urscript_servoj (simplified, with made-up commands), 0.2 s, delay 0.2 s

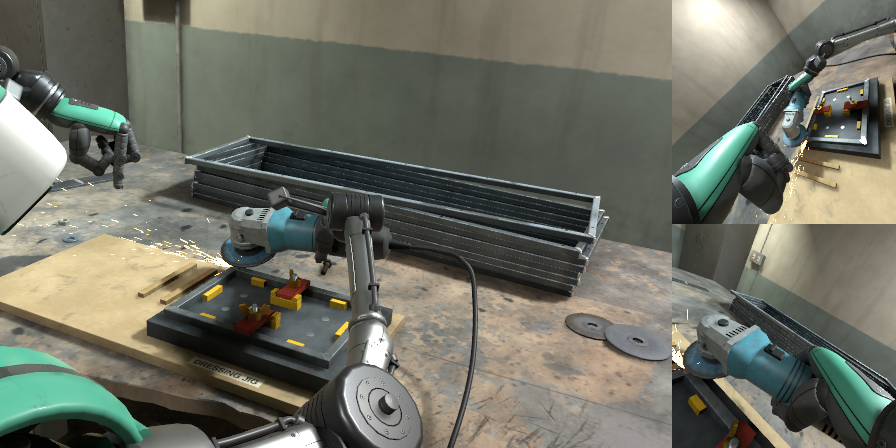R joints 95 14 -54 65 62 -48 10, 774 48 98, 23 38 -90, 78 47 40, 18, tips 18 30 121, 20 70 123, 4 58 121, -12 64 120, -27 69 109. L joints 137 83 -88 111 107 -63 -4, 560 278 205, 19 -14 -97, -79 56 -24, 0, tips 21 -44 80, 18 -45 124, 6 -44 74, -10 -40 66, -23 -38 60. Torso joints 75. Base. Camera 6 -509 500, 77 53 -35, 59 -80 7
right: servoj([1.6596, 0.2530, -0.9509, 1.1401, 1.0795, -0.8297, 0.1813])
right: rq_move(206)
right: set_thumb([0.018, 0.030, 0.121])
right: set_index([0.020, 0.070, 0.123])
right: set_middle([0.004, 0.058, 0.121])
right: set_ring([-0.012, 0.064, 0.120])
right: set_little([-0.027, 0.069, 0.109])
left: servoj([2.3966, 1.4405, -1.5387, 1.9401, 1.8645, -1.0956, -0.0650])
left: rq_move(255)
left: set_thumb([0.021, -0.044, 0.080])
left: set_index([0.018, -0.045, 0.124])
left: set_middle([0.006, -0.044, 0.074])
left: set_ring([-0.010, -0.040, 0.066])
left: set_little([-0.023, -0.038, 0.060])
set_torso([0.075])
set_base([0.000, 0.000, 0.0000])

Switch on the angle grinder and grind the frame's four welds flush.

right: servoj([1.6647, 0.2443, -0.9487, 1.1326, 1.0791, -0.8262, 0.1808])
right: rq_move(245)
right: set_thumb([0.018, 0.061, 0.109])
right: set_index([0.020, 0.050, 0.118])
right: set_little([-0.027, 0.067, 0.109])
left: servoj([2.3971, 1.4439, -1.5382, 1.9443, 1.8642, -1.0956, -0.0640])
left: set_index([0.017, -0.047, 0.124])
left: set_ring([-0.010, -0.040, 0.067])
set_base([0.000, 0.000, 0.0007])
